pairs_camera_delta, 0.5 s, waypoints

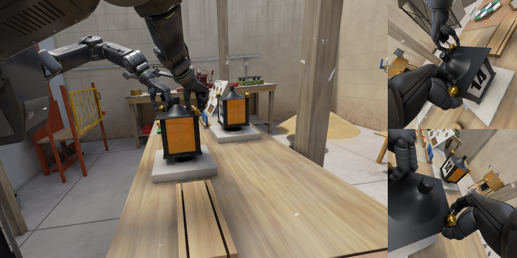R 5 -61 633, 8 96 27, 64 -26 72, 36, tips 12 15 104, 20 64 105, 5 64 105, -8 34 55, -18 33 50. L -122 -79 734, 6 96 29, -96 -2 27, 31, tips 13 -18 105, 20 -60 106, 5 -61 105, -9 -34 55, -18 -33 50. Base. Camera 339, -8 -96 -28

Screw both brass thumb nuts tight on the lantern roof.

R: position x=+0 y=+1 z=+0 rotation rx=+0.1 ry=+0.8 rz=+0.3 grip=+1 thumb thumb_x=+0 thumb_y=+0 thumb_z=+0 index index_x=+0 index_y=+0 index_z=+0 middle middle_x=+0 middle_y=+0 middle_z=+0 ring ring_x=+0 ring_y=+0 ring_z=-1 little little_x=+0 little_y=+0 little_z=-1 | L: position x=+3 y=-1 z=+0 rotation rx=-3.1 ry=-39.0 rz=-12.8 grip=+1 thumb thumb_x=+0 thumb_y=+0 thumb_z=+0 index index_x=+0 index_y=-1 index_z=+0 middle middle_x=-1 middle_y=+0 middle_z=+0 ring ring_x=+0 ring_y=+0 ring_z=-1 little little_x=+1 little_y=+0 little_z=+1 | base forward=+0 left=+0 turn_left=+0.0
